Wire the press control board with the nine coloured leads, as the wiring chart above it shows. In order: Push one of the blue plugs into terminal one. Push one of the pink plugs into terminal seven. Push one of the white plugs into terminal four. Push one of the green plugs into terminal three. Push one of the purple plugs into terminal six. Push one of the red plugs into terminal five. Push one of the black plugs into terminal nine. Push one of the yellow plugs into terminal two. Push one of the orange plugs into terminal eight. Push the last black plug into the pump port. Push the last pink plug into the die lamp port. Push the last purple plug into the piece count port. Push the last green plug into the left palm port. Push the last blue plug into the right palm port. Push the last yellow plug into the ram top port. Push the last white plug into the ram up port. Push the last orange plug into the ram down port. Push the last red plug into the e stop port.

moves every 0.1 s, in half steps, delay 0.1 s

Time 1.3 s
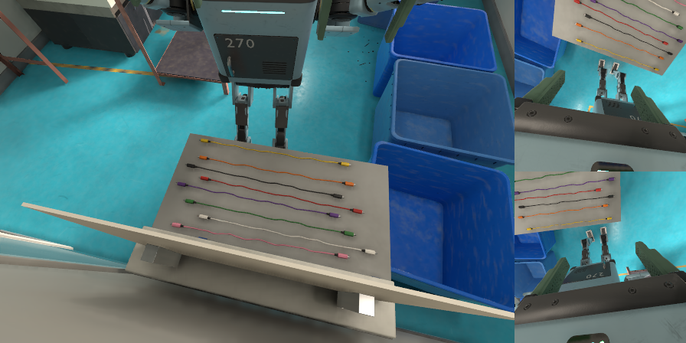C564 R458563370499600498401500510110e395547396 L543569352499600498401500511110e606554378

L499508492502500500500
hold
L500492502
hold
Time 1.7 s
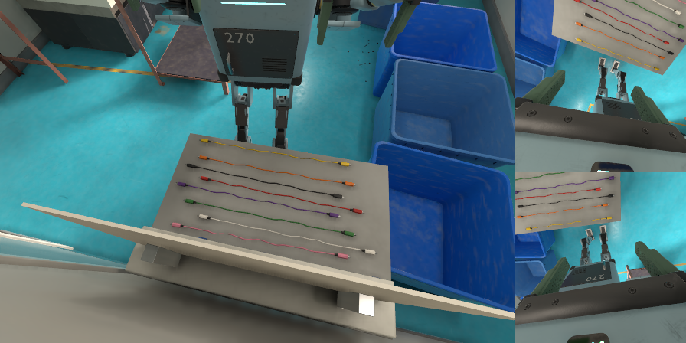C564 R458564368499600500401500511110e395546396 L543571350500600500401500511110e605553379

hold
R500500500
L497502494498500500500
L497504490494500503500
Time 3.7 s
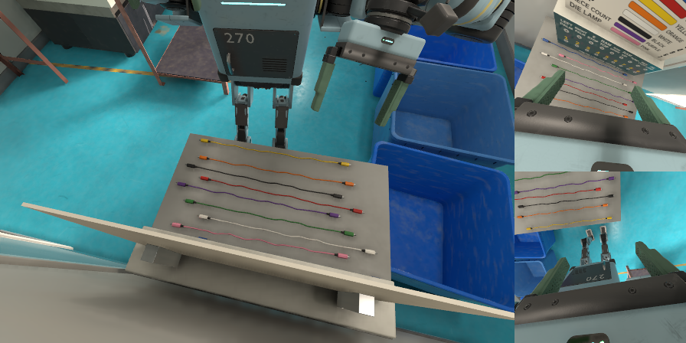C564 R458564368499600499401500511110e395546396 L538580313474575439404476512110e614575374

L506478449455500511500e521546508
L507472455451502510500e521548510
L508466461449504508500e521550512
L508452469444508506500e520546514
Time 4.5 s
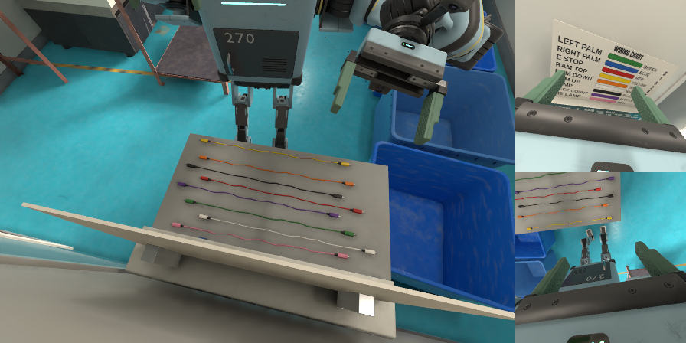C564 R458563369499600499401500511110e395546396 L540562298460507408408491539110e622595378

L492436519426514472500e508546513
L494440531426512470500e506542513
L493452541426510466500e508544515
L492468549425506464500
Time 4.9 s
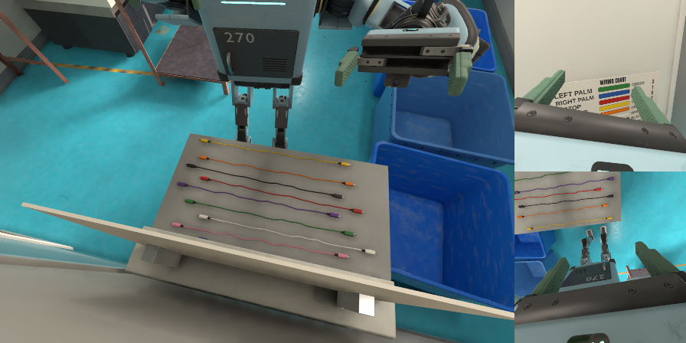C564 R458564369500600499401500511110e395545396 L539548304449469420415534541110e624604382

L493476557423502463500
L489494564425500458500
L485512566426498456500
L483526566428498454500
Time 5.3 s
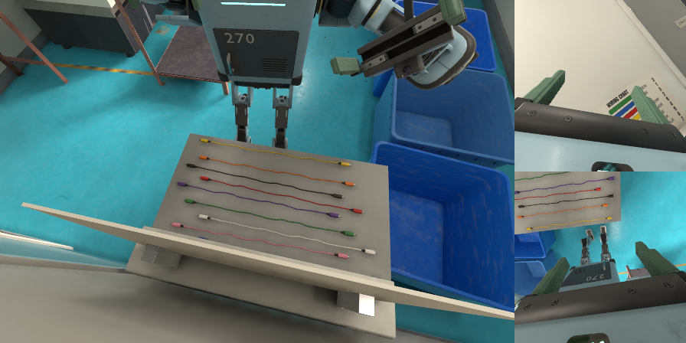C564 R458564369499600499401500511110e395546396 L537545317434448445433574511110e626612386

L481542565428498452500
L481556561430498452500
L482572556434498451500
L484584552438498449500e507526527
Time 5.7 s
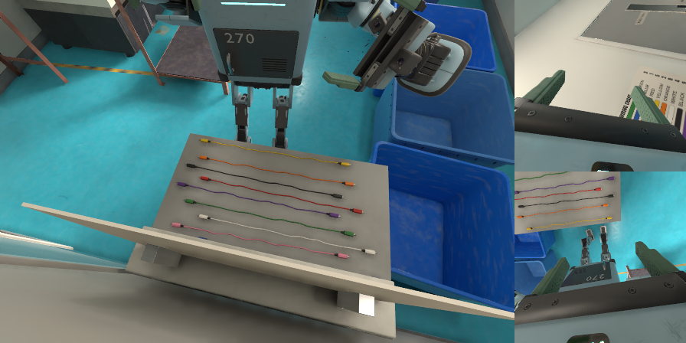C564 R458564368499600499401500511110e395546396 L533555330417454470464587465110e627620391

L489594546441500446500e507524527
L494602537443500446500e507522527
L501608530448502448500e507518527
L509614525454504447500e507516527
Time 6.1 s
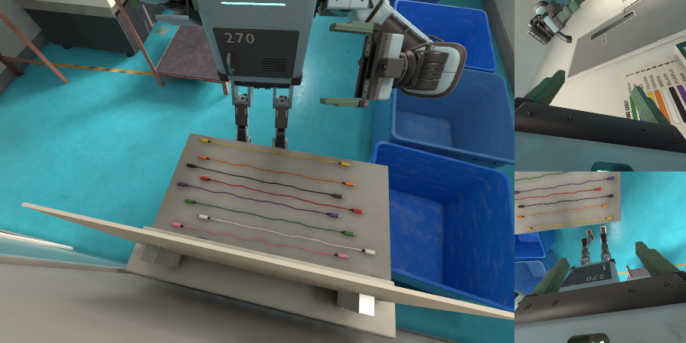C564 R458564369500600499401500511110e395546396 L531577339403481483498571429110e629625397

L519612522458506447500e507514527
L524614519462508448500e507512525
L532610514468508449500e507510523
L538606512472508449500e505510524
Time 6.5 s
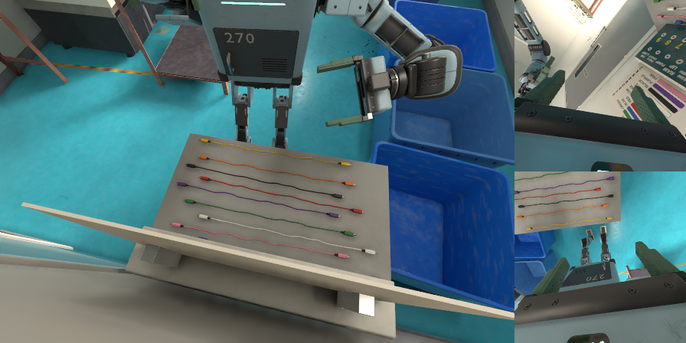C564 R458564368499600499401500511110e395546396 L535602344402515488517543411110e630629404

L544596511474510451500e505506522
L548590513479512454500e506504521
L552586510483510458500e506506519
L552576510485510459500e506504517
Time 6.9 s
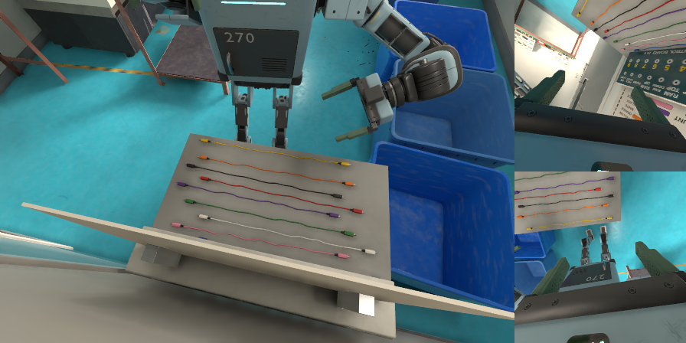C564 R458564368499600499401500511110e395546396 L545623346412547490521519404110e632631409

L552566510490510463500e504502516
L550556510492508467500e504500516
L548550511494508468500e504500514
L544544511497508472500e503500512
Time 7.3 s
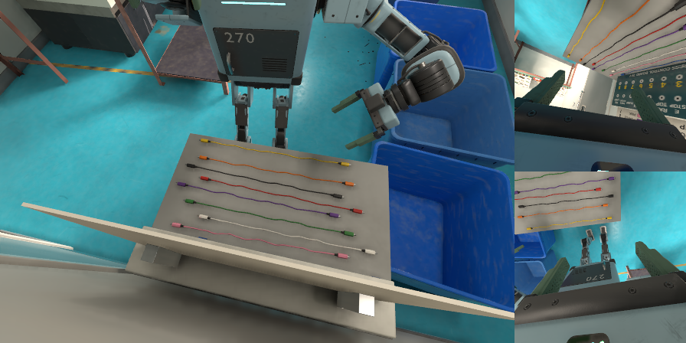C564 R458564369499600499401500511110e395546396 L556637348427568490518506402110e633632413

L539536508497506476500e503500510
L533530508498506480500e503500508
L527522507498504484500e503500506
L521516506499504488500e503500506
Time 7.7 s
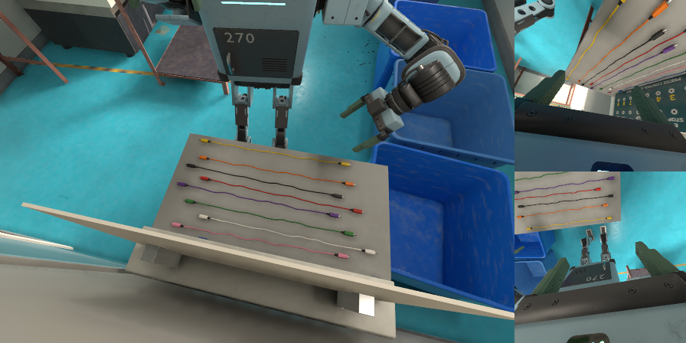C564 R458564368499600499401500511110e395546396 L565644350439579492514501401110e633632416

L515510504499502492500e500500502
L508504501
hold
hold
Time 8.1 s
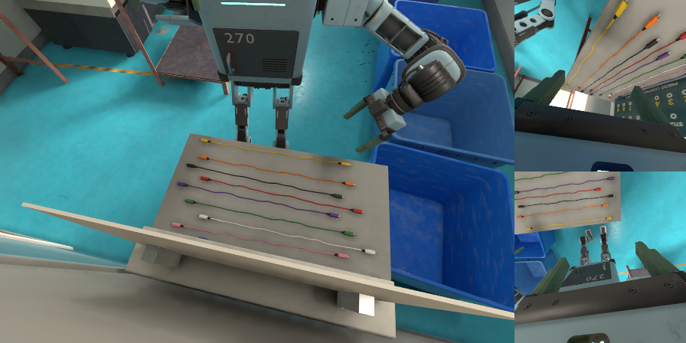C564 R458564368499600499401500511110e395546396 L567646351443582492513500401110e634632417

hold
B501502499
B504506498
B507512496
B511518495
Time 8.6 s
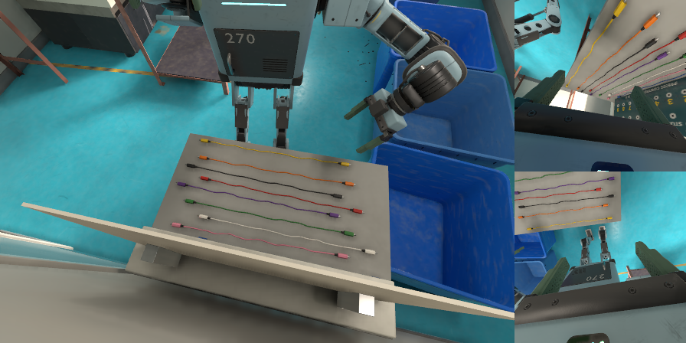C564 R458564368500600499401500511110e396546396 L568646350443582492513500401110e634632416

B514523493
B517528491
B519531490
B521533489
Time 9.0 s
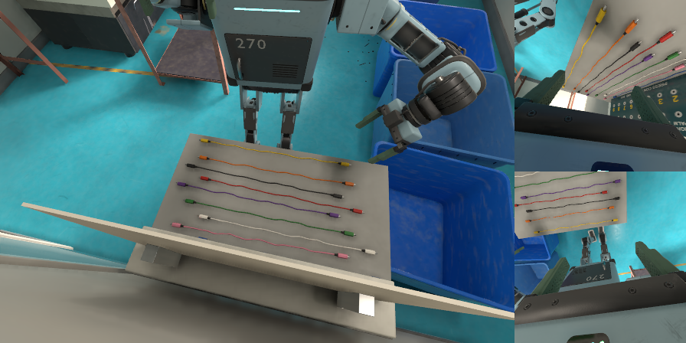C564 R467564361500600499401500513110e404546391 L576646340443582494510500401110e642632406

B521534489
B522536489
B521535489
B520533489
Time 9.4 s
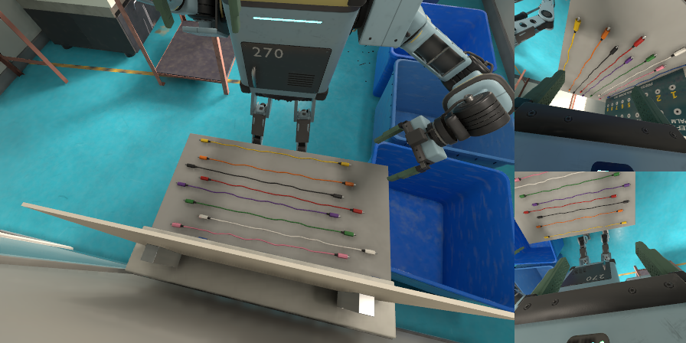C564 R478564351499600499401500517110e416546383 L586646327443582496507500400110e655632390

B519531490
B517528491
B515524492
B512519494
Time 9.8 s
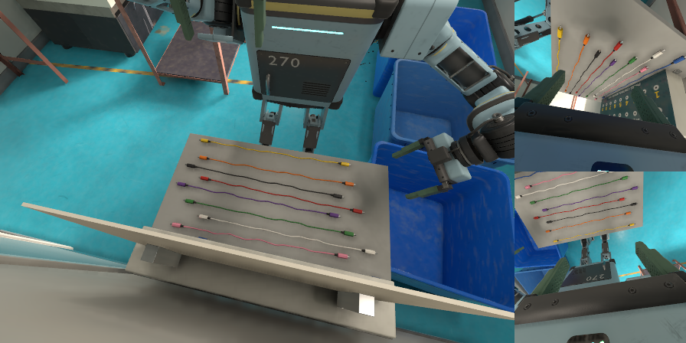C564 R487564342499600499402499520110e426546376 L595646315442582498504500400110e666632376

B509514496
B505508498
hold
hold
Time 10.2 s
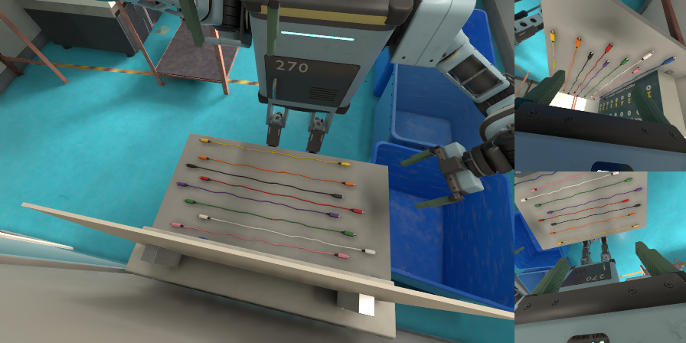C564 R491564338499600499402499521110e431546372 L598646309442582498503500400110e671632369

hold
E500511
E500533
E500554
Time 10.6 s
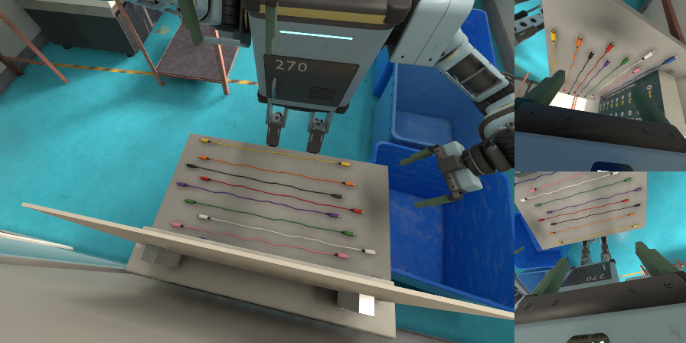C564 R491564339499600499402500521110e431546372 L598646310442582498503500400110e670632369

E500559
E500543
hold
hold
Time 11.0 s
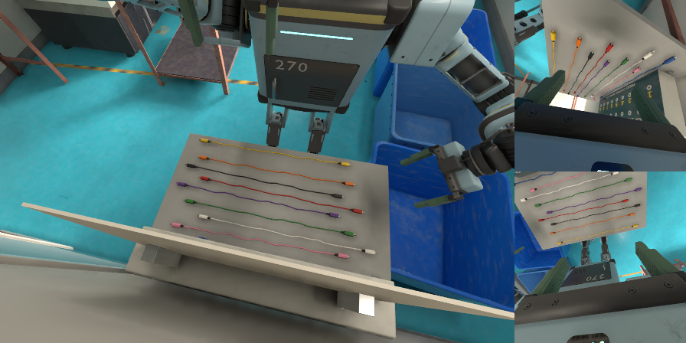C564 R491564338499600499402500521110e431546372 L598646310442582498503500400110e670632369

hold
hold
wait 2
R488526503500500500460e481502516 L495512477500500500460
R475552506500500500460e465502534 L487526452500500500460
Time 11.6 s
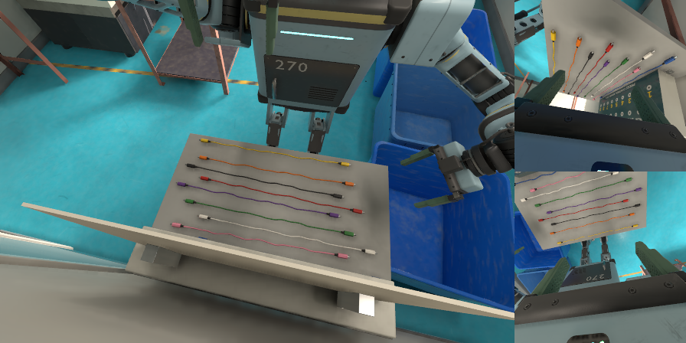C564 R491564338499600499402500521110e431546372 L598646310442582498503500400110e670632369

R461576507500500500460e449516540 L481538431500500500460
R453590508500500500460e444534533 L478544417500500500460
R451598511500500500460 L478546409500500500460
R451600511500500500470 L478548409
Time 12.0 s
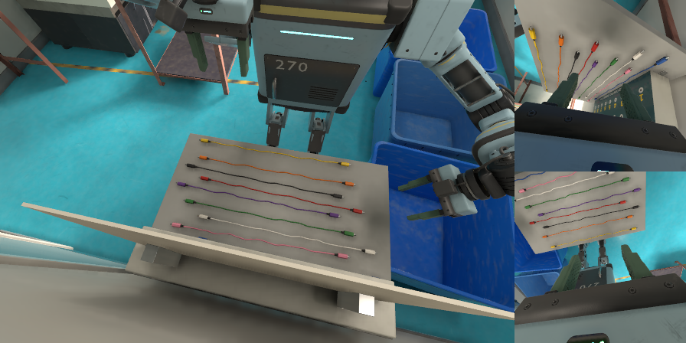C564 R483579340499600499402499520060e421550379 L594653296442582499503500400070e663636359

R451598509 L478548409
R451598511e452554531 L478548409
R451598511 L478550409
R451598511 L478550411
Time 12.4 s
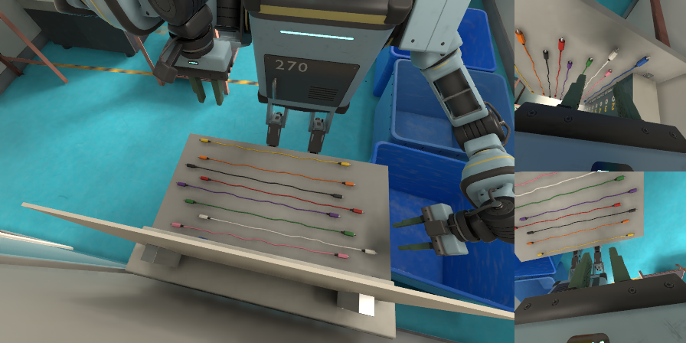C564 R472601342499600499402499520030e410562385 L590664276442582499502501400040e650640345

R451596511 L478552411
R451598511e468552542 L480558418
R453598510e472554541 L486552436
R453594510 L490540455
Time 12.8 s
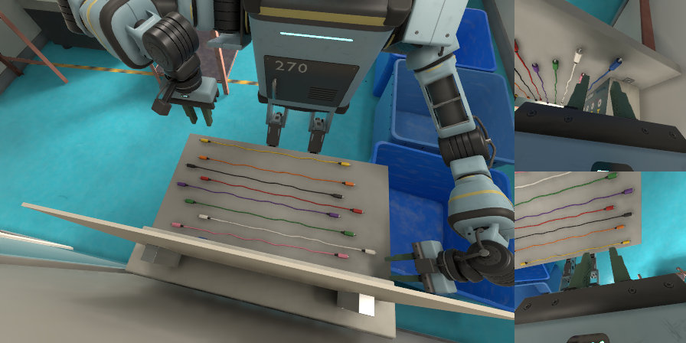C564 R462622344499600499402499520030e402575393 L585676258442582500502501400036e635639333

R461580509 L495528479
R473554506500502500500
R486526503
R496508501
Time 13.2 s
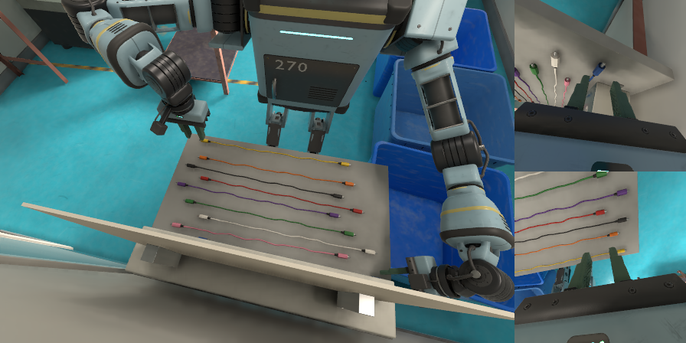C564 R453639346499600499402500520030e397585400 L583681252442582499502501400036e628637329

hold
hold
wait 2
R502500500
hold
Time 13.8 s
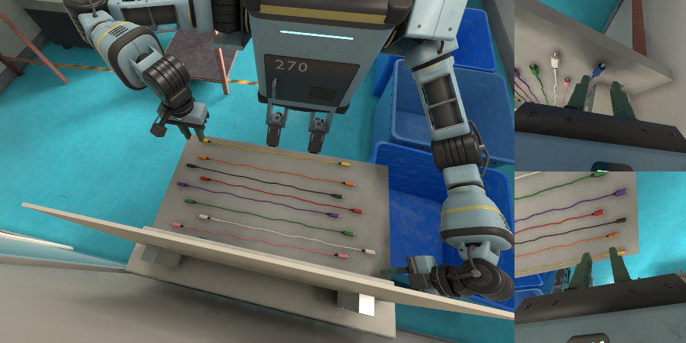C564 R453640346499600499402499521030e397585401 L584681252442582499502500400036e628637329

hold
hold
L491506504500502500495
L483514508
L485518505500502500500
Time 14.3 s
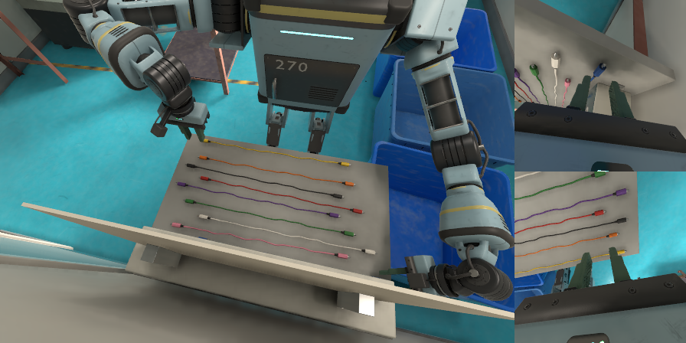C564 R453640346499600499402499521030e397585400 L582682252442582499502500400031e628637329

L492518502
L496520501
L500524500
L500522500
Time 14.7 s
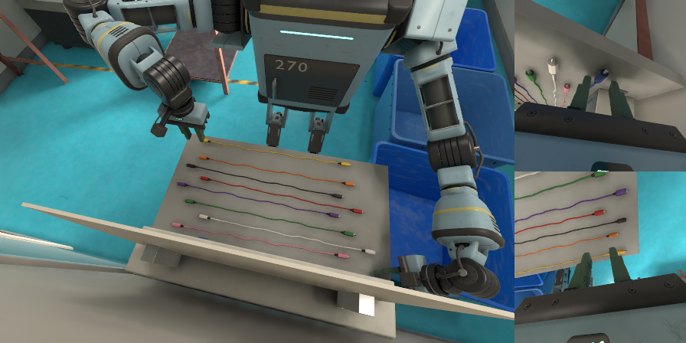C564 R453640346499600499402499521030e397585400 L581686253442582500501501400031e626638329

L500518500
hold
hold
R500500498
